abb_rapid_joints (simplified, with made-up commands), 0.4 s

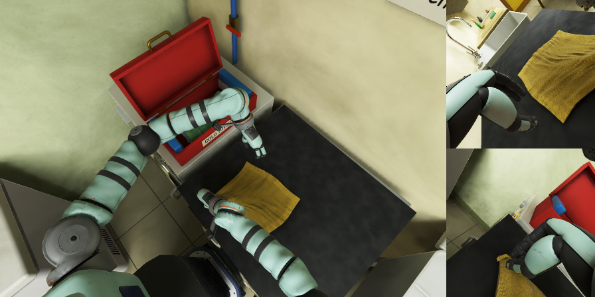R joints 88 15 -91 90 84 -30 13, 356 199 879, -1 17 -98, -3 98 17, 0, tips 13 23 104, 16 36 103, 3 37 104. L joints 69 48 -44 66 133 -98 -32, 581 195 975, 0 0 -100, -4 100 0, 38, tips 12 -14 104, 18 -65 105, 3 -65 105. Torso joints 251. Base. Camera 322 -23 1693, 24 37 -90, 75 -66 -7
T_ROB_R: MoveAbsJ [88.4,15.4,-90.8,90.3,83.9,-29.6,13.3], v10, fine, tool0;
T_ROB_R: g_MoveTo 0.2;
T_ROB_R: Set_thumb [12.5,23.4,104.1];
T_ROB_R: Set_index [16.3,35.8,103.1];
T_ROB_R: Set_middle [2.7,36.6,104.2];
T_ROB_L: MoveAbsJ [69.4,48.1,-43.6,65.9,133.0,-97.6,-32.2], v10, fine, tool0;
T_ROB_L: g_MoveTo 37.7;
T_ROB_L: Set_thumb [12.4,-14.5,104.4];
T_ROB_L: Set_index [17.7,-64.7,105.1];
T_ROB_L: Set_middle [3.3,-64.9,105.1];
Set_torso [251.2];
Set_base [0.0,0.0,0.0];

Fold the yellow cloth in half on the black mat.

T_ROB_R: MoveAbsJ [88.4,15.3,-90.8,90.3,84.0,-29.6,13.3], v10, fine, tool0;
T_ROB_R: g_MoveTo 0.0;
T_ROB_R: Set_thumb [14.2,36.6,100.4];
T_ROB_R: Set_index [16.3,29.0,99.7];
T_ROB_R: Set_middle [3.5,33.7,102.7];
T_ROB_L: MoveAbsJ [63.6,47.9,-42.2,68.4,130.2,-93.0,-35.4], v100, fine, tool0;
T_ROB_L: g_MoveTo 37.4;
T_ROB_L: Set_thumb [12.6,-14.2,104.5];
T_ROB_L: Set_index [17.6,-64.7,105.1];
Set_base [0.0,0.1,0.0];
